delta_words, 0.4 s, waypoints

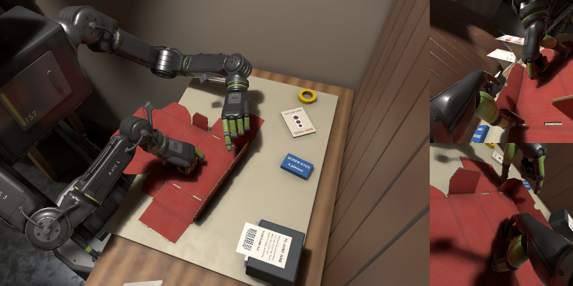R -123 885 550, -4 100 0, 100 4 2, 28, tips 16 17 107, 16 76 106, 6 44 74, -10 40 66, -21 39 59. L 22 817 587, 6 81 -59, 19 57 80, 59, tips 14 4 124, 15 -96 125, 6 -44 75, -10 -40 66, -22 -39 59. Base. Camera 895, -3 81 58, 100 3 0

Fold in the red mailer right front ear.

R left 4 down 16 near 1 tipnear 1 tipleft 2 open 7t500499500i498512507m500500500r500500500l500500500 L left 6 down 1 near 32 tipnear 2 ccw 9 close 2t502498501m500500500r500500500l500500500 B500500500
